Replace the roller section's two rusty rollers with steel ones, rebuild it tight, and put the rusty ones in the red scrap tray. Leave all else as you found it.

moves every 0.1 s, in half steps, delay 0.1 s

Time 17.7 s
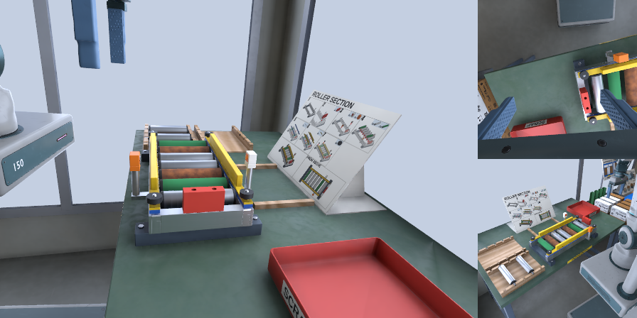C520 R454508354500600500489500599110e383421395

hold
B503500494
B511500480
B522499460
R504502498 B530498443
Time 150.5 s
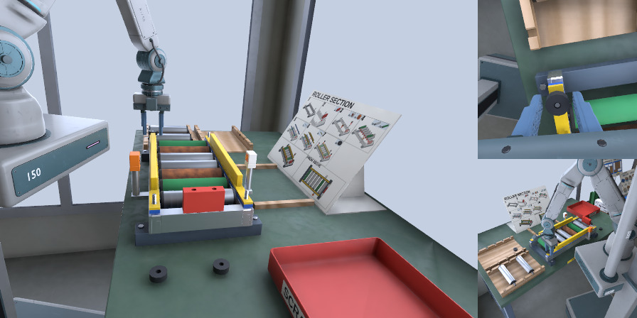C520 R433571484500600500598500520039e408436448

R500502500500554500500
R502500499500522500500
R502500499500504500500
R500500500500500500492
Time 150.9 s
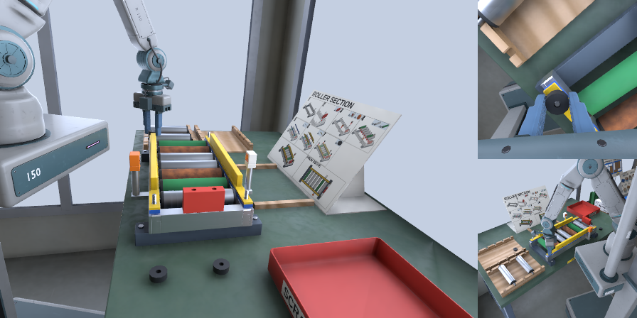C520 R433570484500600500594500467029e404436450

hold
hold
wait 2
R500500500500452500500
R500500500500404500500
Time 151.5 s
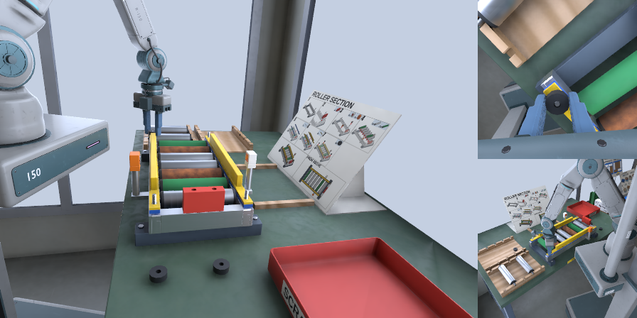C520 R433570484500600500595500468029e404436450

R500500500500378500500
R500500500500376500500
R500500500500376500500
R500500500502376499500
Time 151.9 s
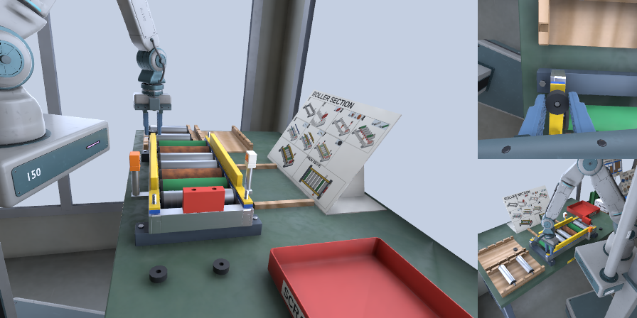C520 R434570484500600500587500549029e410436447

R498500501502376499500
R498500501502376499500
R498500501502376499500
R498500501502378499500
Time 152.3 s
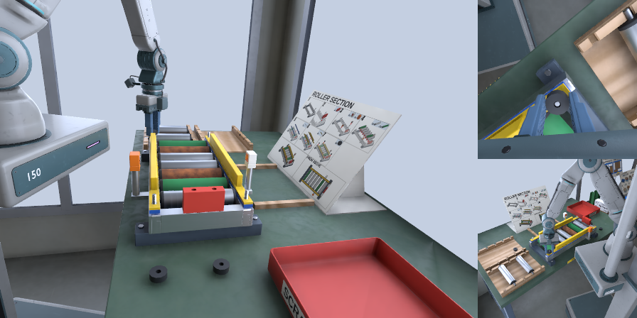C520 R434570484500600500518500598029e417436442

R498500501502378499500e543508473
R498500501502376499500
R498500501502376499500
R498500501502376499500
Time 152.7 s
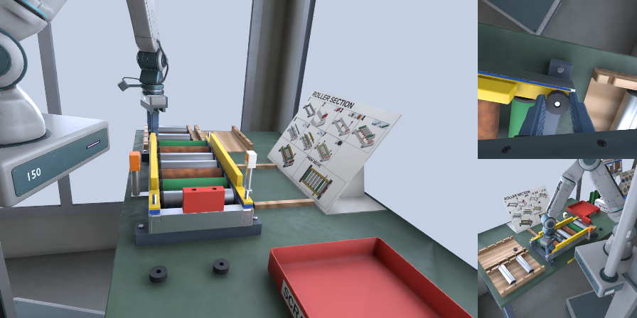C520 R434570484500600500437501578029e424438437

R496500502501376502500
R496500502501376502500
R496498502502378499500
R496498502503378501500
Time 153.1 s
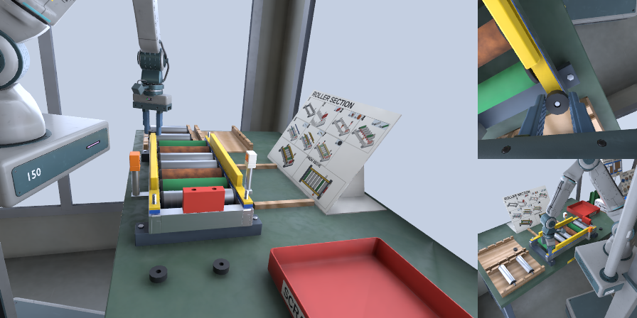C520 R434570483500600499400500502029e432441432

R496498502503376501500
R496498502502376499500
R496498502502376499500e547532469
R496498502502376499500
